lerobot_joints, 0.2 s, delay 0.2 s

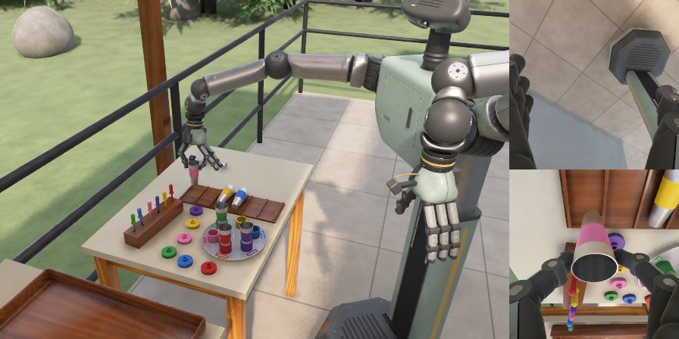R joints 93 33 -128 39 -57 38 -45, 693 -425 148, 10 19 -98, -88 48 0, 37, tips 0 -28 145, 23 100 132, 0 26 146, -23 100 132. L joints 15 137 -6 125 -70 44 -146, 337 447 438, 0 0 -100, 0 -100 0, 126, tips 0 76 145, 23 -74 147, 0 -74 147, -23 -74 147. Torso joints 789. Base. Camera 834 1042 974, -22 -84 -50, -97 24 1
{"right_j1.pos": 93.4, "right_j2.pos": 33.3, "right_j3.pos": -127.7, "right_j4.pos": 39.2, "right_j5.pos": -57.5, "right_j6.pos": 38.0, "right_j7.pos": -44.9, "right_grip.pos": 29, "right_thumb_x.pos": 0.0, "right_thumb_y.pos": -28.2, "right_thumb_z.pos": 145.1, "right_index_x.pos": 23.0, "right_index_y.pos": 99.8, "right_index_z.pos": 131.8, "right_middle_x.pos": 0.0, "right_middle_y.pos": 26.5, "right_middle_z.pos": 146.4, "right_ring_x.pos": -23.0, "right_ring_y.pos": 99.7, "right_ring_z.pos": 131.8, "left_j1.pos": 15.1, "left_j2.pos": 137.1, "left_j3.pos": -6.0, "left_j4.pos": 124.7, "left_j5.pos": -70.1, "left_j6.pos": 43.6, "left_j7.pos": -146.4, "left_grip.pos": 100, "left_thumb_x.pos": 0.0, "left_thumb_y.pos": 75.7, "left_thumb_z.pos": 144.9, "left_index_x.pos": 23.0, "left_index_y.pos": -74.1, "left_index_z.pos": 146.5, "left_middle_x.pos": 0.0, "left_middle_y.pos": -74.1, "left_middle_z.pos": 146.5, "left_ring_x.pos": -23.0, "left_ring_y.pos": -74.1, "left_ring_z.pos": 146.5, "t1.pos": 788.9, "forward.pos": 0.0, "left.pos": 0.0, "turn_left.pos": 0.0}

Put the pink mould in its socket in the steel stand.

{"right_j1.pos": 95.8, "right_j2.pos": 26.4, "right_j3.pos": -126.2, "right_j4.pos": 45.2, "right_j5.pos": -59.8, "right_j6.pos": 34.5, "right_j7.pos": -44.6, "right_grip.pos": 26, "right_thumb_x.pos": 0.0, "right_thumb_y.pos": -27.0, "right_thumb_z.pos": 144.8, "right_index_x.pos": 23.0, "right_index_y.pos": 100.0, "right_index_z.pos": 131.8, "right_middle_x.pos": 0.0, "right_middle_y.pos": 23.9, "right_middle_z.pos": 146.2, "right_ring_x.pos": -23.0, "right_ring_y.pos": 100.0, "right_ring_z.pos": 131.8, "left_j1.pos": 15.2, "left_j2.pos": 137.0, "left_j3.pos": -6.1, "left_j4.pos": 124.8, "left_j5.pos": -70.1, "left_j6.pos": 43.6, "left_j7.pos": -146.4, "left_grip.pos": 100, "left_thumb_x.pos": 0.0, "left_thumb_y.pos": 75.7, "left_thumb_z.pos": 144.9, "left_index_x.pos": 23.0, "left_index_y.pos": -74.1, "left_index_z.pos": 146.5, "left_middle_x.pos": 0.0, "left_middle_y.pos": -74.1, "left_middle_z.pos": 146.5, "left_ring_x.pos": -23.0, "left_ring_y.pos": -74.1, "left_ring_z.pos": 146.5, "t1.pos": 788.9, "forward.pos": 0.0, "left.pos": -0.1, "turn_left.pos": 0.0}
